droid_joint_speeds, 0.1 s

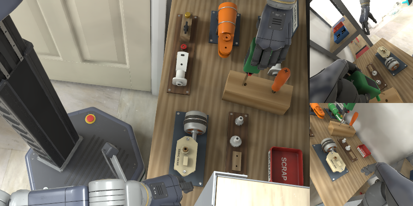R joints 64 25 -81 113 38 -79 -16, 420 -107 998, 0 0 -100, 70 71 0, 96, tips 15 -12 123, 24 105 124, 6 106 125, -10 40 66, -21 39 60. L joints 62 60 -60 82 88 -95 -61, 479 295 1092, 0 0 -100, -28 96 0, 36, tips 16 -23 124, 21 -74 125, 4 -74 126, -12 -68 122, -28 -69 109. Torso joints 718. Base. Camera 484 -277 1935, -18 36 -91, 89 46 1

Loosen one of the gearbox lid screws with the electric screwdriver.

[-0.04, 0.03, 0.03, 0.01, 0.01, -0.02, 0.03, 0.00, 0.000, 0.000, 0.000, 0.000, 0.000, 0.000, 0.000, 0.000, 0.000, 0.000, 0.000, 0.000, 0.000, 0.000, 0.000, 0.15, -0.30, -0.22, 0.93, -0.48, 0.40, 1.30, 0.78, 0.000, 0.000, 0.000, 0.000, 0.000, 0.000, 0.000, 0.000, 0.000, 0.000, 0.000, 0.000, 0.000, 0.000, 0.000, -0.009, 0.000, 0.000, 0.00]
